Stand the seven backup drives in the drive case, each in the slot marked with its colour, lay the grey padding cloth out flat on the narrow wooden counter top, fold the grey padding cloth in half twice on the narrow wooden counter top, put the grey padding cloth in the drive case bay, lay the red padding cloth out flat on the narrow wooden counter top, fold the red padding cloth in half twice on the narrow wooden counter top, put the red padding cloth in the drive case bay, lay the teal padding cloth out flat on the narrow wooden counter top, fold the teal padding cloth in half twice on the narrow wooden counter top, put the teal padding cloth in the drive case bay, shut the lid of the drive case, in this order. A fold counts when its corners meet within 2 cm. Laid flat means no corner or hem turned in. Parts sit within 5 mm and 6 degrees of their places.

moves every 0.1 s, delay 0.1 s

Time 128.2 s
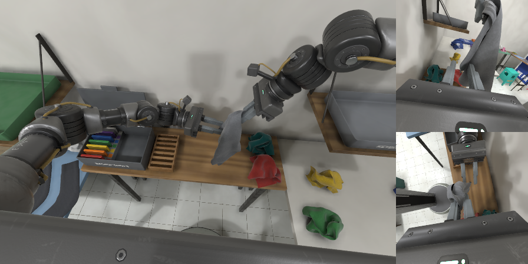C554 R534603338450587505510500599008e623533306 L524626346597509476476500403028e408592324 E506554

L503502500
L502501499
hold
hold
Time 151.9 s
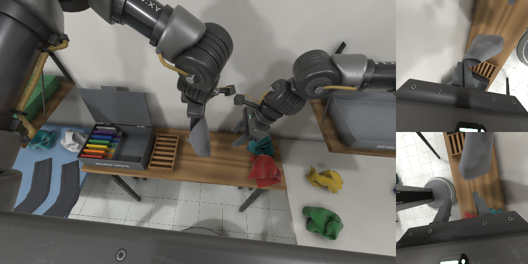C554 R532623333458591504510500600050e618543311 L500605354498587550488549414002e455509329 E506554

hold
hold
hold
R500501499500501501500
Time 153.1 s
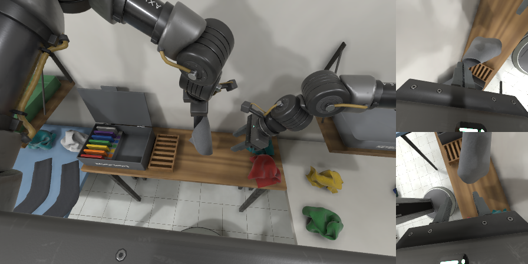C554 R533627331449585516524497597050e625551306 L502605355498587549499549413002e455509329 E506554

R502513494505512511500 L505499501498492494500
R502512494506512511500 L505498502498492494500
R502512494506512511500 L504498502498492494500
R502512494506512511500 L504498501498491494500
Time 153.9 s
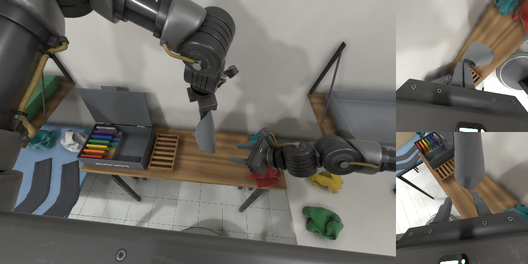C554 R535637327437562546556495583050e640578284 L506604356502590544527542414002e453511330 E506554

R500511495506514509500 L506499502498491494500
R498509497506514508500e494538474 L506499502498490494500
R496509497506514507500 L506499502498490494500e501501500
R494508498505515506500 L506498502498490494500e502499499
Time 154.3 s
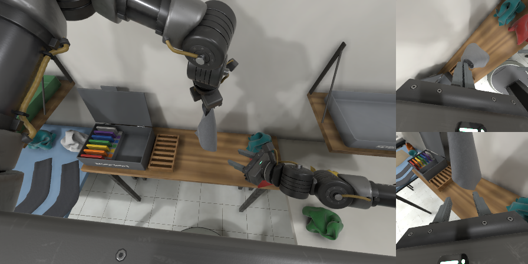C554 R535642325441551563572497570050e640593271 L508603357503591542542537417002e452512331 E506554

R493507498505515506500 L507498502498489494500
R491506499505516504500 L507499502497489494500
R490506500505517503500 L507499502497489494500
R488505501505517502500 L507499502497488494500
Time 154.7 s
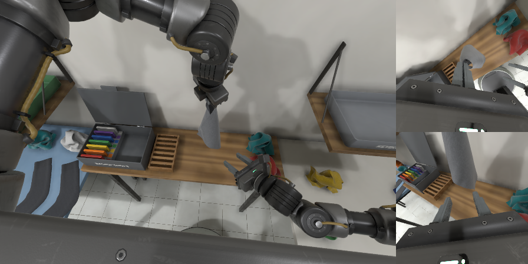C554 R532645324453543577585499553050e631611262 L511602358505592539557530423002e453513331 E506554

R488505501505517502500 L507499502497488494500
R488504500505517502500 L508499502497488494500
R489504500505517502500 L508498502498489494500
R489503500504516501500 L508499501498490495500
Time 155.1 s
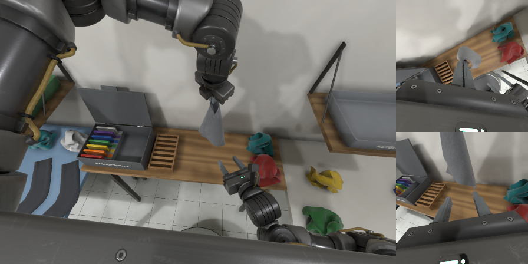C554 R528647324471537588595499532050e610630250 L515602359506593536571521433002e454515331 E506554

R490503500504515501500e444524470 L507499501498491495500
R491502500503513501500e451518471 L506499502498492496500
R493502500503511501500e460512477 L504499501498493496500
R494501500502508501500e468507483 L504499501499494497500
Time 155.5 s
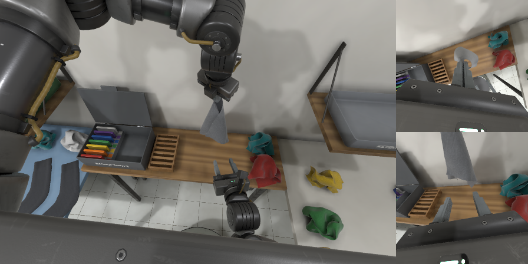C554 R525648324488533594599500513050e590640239 L517602359508594534580515442002e455516332 E506554

R496501500502507500500e474505485 L503500501499495498500
R497500500e481503487 L503500501499497499500
R498500500501503500500e488502490
R499500500e493501494 L501499500500499499500
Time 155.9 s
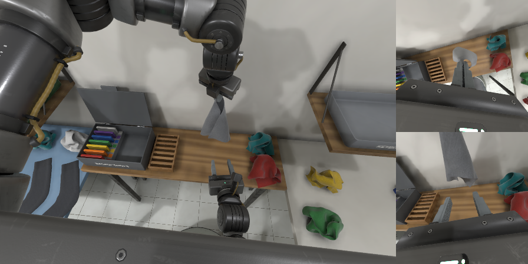C554 R523649324495531595600499505050e579642232 L519602360508594533584512447002e456517332 E506554

hold
hold
hold
hold
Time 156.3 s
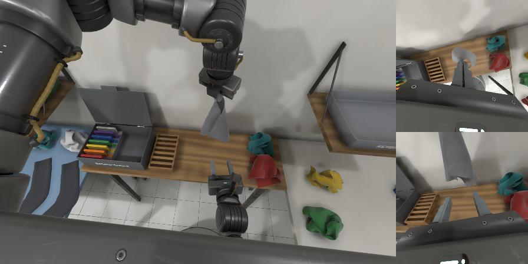C554 R523649324497531595600500504050e577643231 L519601360509594534584511447002e456517332 E506554

hold
hold
hold
hold
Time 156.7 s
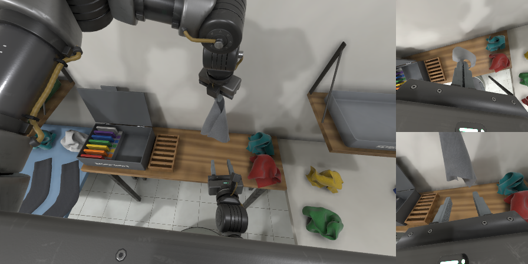C554 R523649324496531595600500504050e577643231 L519601360509594534584511447002e456517332 E506554

hold
hold
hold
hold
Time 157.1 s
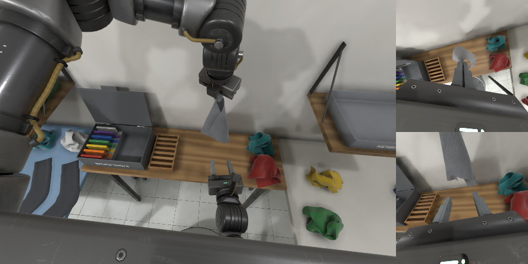C554 R523649324496531595600500504050e577643231 L519601360509594534584511447002e456517332 E506554

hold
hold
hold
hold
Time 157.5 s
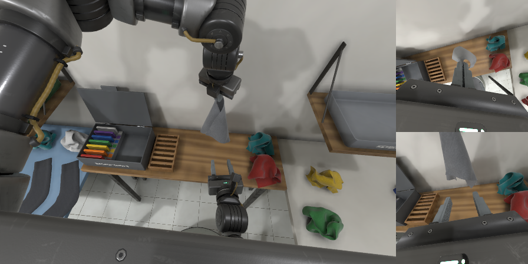C554 R523649324496531595600500504050e577643231 L519601360509594534584511447002e456517332 E506554

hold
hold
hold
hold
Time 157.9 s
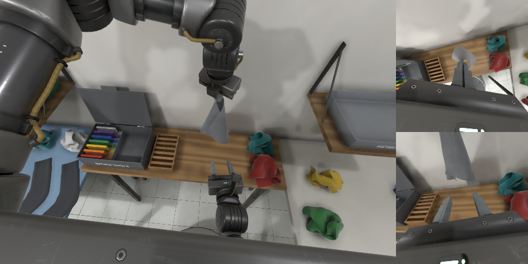C554 R523649324496531595600500504050e577643231 L519601360509594534584511447002e456517332 E506554

R500500500500500499500
R500499501501500497500e494500494
R500499502502501495500e490501490 L499499500
R499499502503501492500 L499498500
R499498503504501490500e486501490 L499497499
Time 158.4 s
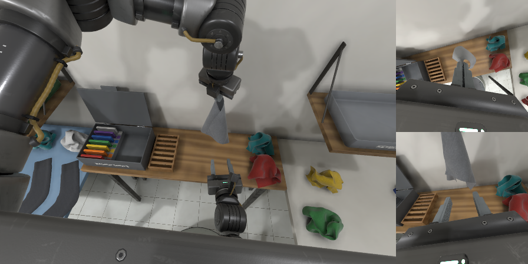C554 R523649325499529596600495503050e575643229 L518601360509594534584511447002e455517332 E506554

R499498504505501488500e482500487 L500496500
R500498504505502486500 L500496500
R500497504506502484500 L500496500
R499497505506502484500 L500496500
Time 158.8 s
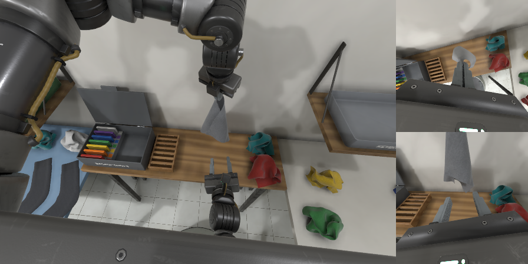C554 R523648326505522597597477500050e569643225 L519600360509594534584511447002e455516332 E506554

R499497505506502484500 L500496500
R499497505506503484500e487500501 L500496500
R499497505506503483500e485499497 L500496500
R498497505506502483500e487499499 L500495500
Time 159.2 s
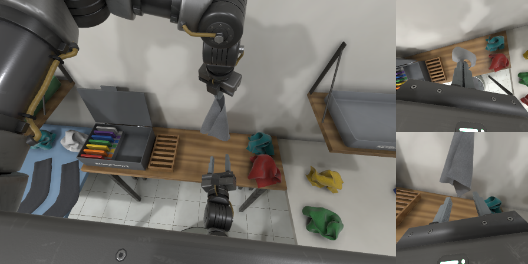C554 R522647328513512598589455494050e564643227 L518598360509594534584511447002e455515331 E506554

R499497504506502484500e492500503 L500495500
R499496505506502484500e491500502 L500496500
R499496505506502484500e489499499 L501497500
R498497505506502484500 L500496500
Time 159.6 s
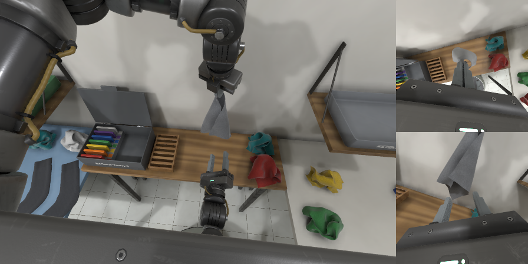C554 R522645331517498598574434486050e559643227 L519596360509594534584511447002e455514331 E506554

R498497504506502484500 L500495499
R498496504506502483500 L500495499
R498496505506502483500 L500496500
R498497505506502483500 L500496500
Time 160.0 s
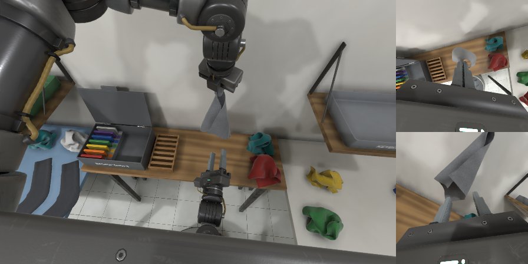C554 R521644332518487597558422479050e557643229 L519595360509594534584511447002e455513331 E506554

R498497505506502484497 L500496500
R498497505506502484500e495500507 L500496500
R498496505506503484495e494500504 L500496500
R499497505506503484500e496500506 L500496500
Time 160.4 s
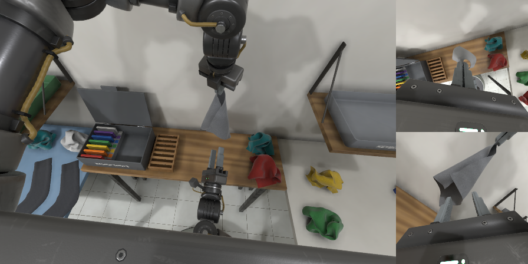C554 R520643334517475595538413470045e556643233 L519593360509594534584511447002e455512330 E506554

R499497505506502484500e500500510 L500496500
R499497505506502484500 L500496500
R499497505506502483496 L500496500
R499498505506502483500 L500496500
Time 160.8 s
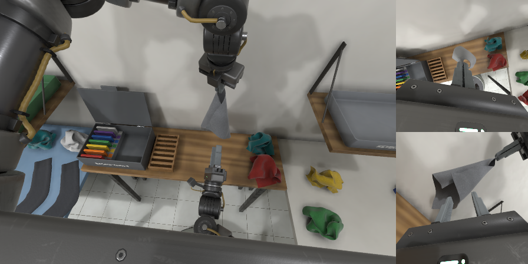C554 R520641337513463592516409461041e555642236 L519592360509594534584511447002e455511330 E506554

R499498505506502483500 L500496500
R499497505506502484500 L500496500e501492496
R499497505506502484496 L500495500e502490495
R498498505506502484500 L500495499e501492496
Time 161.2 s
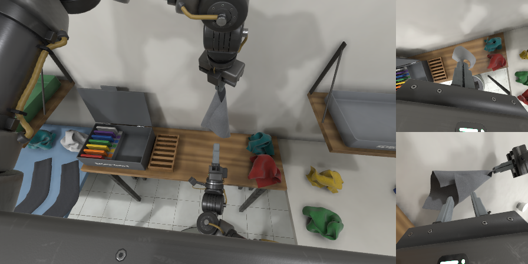C554 R519640339506453588494412454037e557642241 L519590360509594534584511447002e455509329 E506554

R498498505506502484500 L500496499
R498498506506502484500 L500496500
R498498506506502483497e506499508 L500496501
R498498505506502483500 L500496500
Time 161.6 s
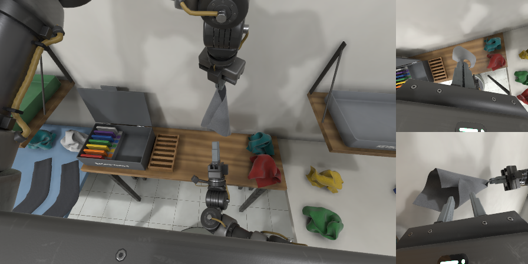C554 R518640341496445584472420447034e559642247 L519588360509594534584511447002e455507328 E506554

R498498504506502484500 L500496499
R498498504506502484500 L500496499
R498498505506502484500 L500496500
R498500505505502485500 L500496500
